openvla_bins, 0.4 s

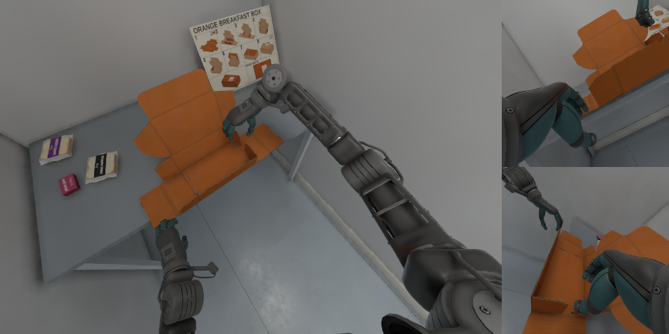R -37 -113 643, -10 50 86, -94 24 -25, 46, tips 15 17 124, 21 77 125, 4 77 125, -12 77 122. L -236 211 590, -20 3 98, 53 85 8, 45, tips 15 -17 124, 21 -77 125, 4 -77 125, -13 -78 122. Base. Camera 1435, 0 -49 -87

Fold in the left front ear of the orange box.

88 154 120 158 117 91 121 128 128 128 128 128 128 128 128 128 128 128 128 137 136 125 138 121 123 119 128 128 128 128 128 128 128 128 128 128 128 128 128 128 128
